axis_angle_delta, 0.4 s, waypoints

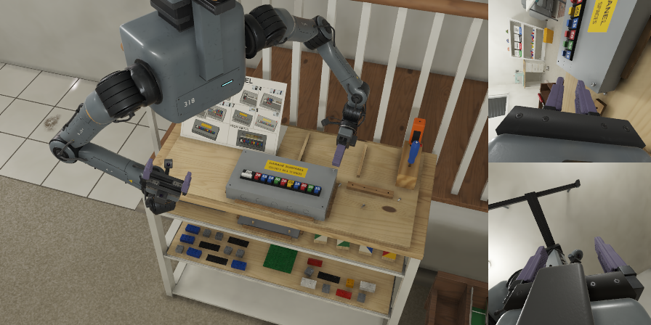R 240 -246 580, 38 0 92, 73 61 -30, 94. L 215 446 135, 40 -76 -51, -31 41 -86, 25. Base. Camera 1145 -676 1625, -56 41 -72, 62 78 -3

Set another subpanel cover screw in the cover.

right position: 0.0 0.0 0.0
left position: 0.4 0.3 -0.2; rotation: 0.67 -0.45 -0.59 27.2
base: 0.0 0.0 0.0
